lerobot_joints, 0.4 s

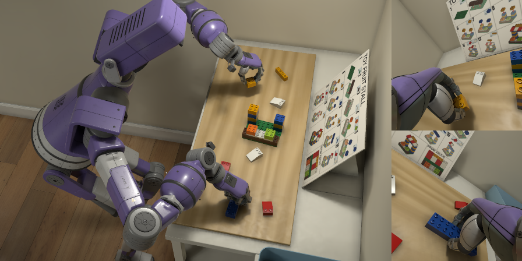R joints 102 63 -87 131 36 -81 87, 472 -212 33, 0 0 -100, 97 -23 1, 25, tips 16 26 124, 25 67 125, 6 67 125, -10 43 56. L joints 98 63 -68 127 46 -93 83, 500 253 97, 0 0 -100, -90 -43 0, 25, tips 15 -26 124, 24 -66 126, 6 -66 125, -10 -41 57. Torso joints 354. Base. Camera 507 -1076 1498, -10 61 -79, 99 10 -5
{"right_j1.pos": 101.9, "right_j2.pos": 63.2, "right_j3.pos": -87.2, "right_j4.pos": 131.4, "right_j5.pos": 36.0, "right_j6.pos": -81.1, "right_j7.pos": 86.8, "right_grip.pos": 26, "right_thumb_x.pos": 16.1, "right_thumb_y.pos": 26.5, "right_thumb_z.pos": 124.2, "right_index_x.pos": 24.7, "right_index_y.pos": 66.7, "right_index_z.pos": 125.5, "right_middle_x.pos": 6.1, "right_middle_y.pos": 66.9, "right_middle_z.pos": 125.3, "right_ring_x.pos": -9.8, "right_ring_y.pos": 42.9, "right_ring_z.pos": 55.7, "left_j1.pos": 98.5, "left_j2.pos": 63.1, "left_j3.pos": -68.1, "left_j4.pos": 126.6, "left_j5.pos": 45.5, "left_j6.pos": -93.3, "left_j7.pos": 83.3, "left_grip.pos": 26, "left_thumb_x.pos": 14.5, "left_thumb_y.pos": -25.7, "left_thumb_z.pos": 124.1, "left_index_x.pos": 23.5, "left_index_y.pos": -65.9, "left_index_z.pos": 125.5, "left_middle_x.pos": 6.5, "left_middle_y.pos": -66.3, "left_middle_z.pos": 125.3, "left_ring_x.pos": -9.8, "left_ring_y.pos": -41.4, "left_ring_z.pos": 57.1, "t1.pos": 354.2, "forward.pos": 0.0, "left.pos": 0.0, "turn_left.pos": 0.0}

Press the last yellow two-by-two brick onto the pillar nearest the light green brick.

{"right_j1.pos": 102.0, "right_j2.pos": 63.2, "right_j3.pos": -87.2, "right_j4.pos": 131.4, "right_j5.pos": 36.1, "right_j6.pos": -81.1, "right_j7.pos": 86.7, "right_grip.pos": 11, "right_thumb_x.pos": 20.3, "right_thumb_y.pos": 60.5, "right_thumb_z.pos": 110.2, "right_index_x.pos": 21.7, "right_index_y.pos": 48.0, "right_index_z.pos": 119.4, "right_middle_x.pos": 5.4, "right_middle_y.pos": 49.4, "right_middle_z.pos": 118.3, "right_ring_x.pos": -9.8, "right_ring_y.pos": 42.1, "right_ring_z.pos": 56.2, "left_j1.pos": 103.7, "left_j2.pos": 48.3, "left_j3.pos": -68.2, "left_j4.pos": 114.3, "left_j5.pos": 48.0, "left_j6.pos": -87.9, "left_j7.pos": 67.1, "left_grip.pos": 11, "left_thumb_x.pos": 18.5, "left_thumb_y.pos": -59.3, "left_thumb_z.pos": 110.5, "left_index_x.pos": 21.1, "left_index_y.pos": -47.3, "left_index_z.pos": 119.3, "left_middle_x.pos": 5.5, "left_middle_y.pos": -48.8, "left_middle_z.pos": 118.0, "left_ring_x.pos": -9.9, "left_ring_y.pos": -43.0, "left_ring_z.pos": 55.7, "t1.pos": 353.7, "forward.pos": -0.1, "left.pos": 0.0, "turn_left.pos": 0.0}
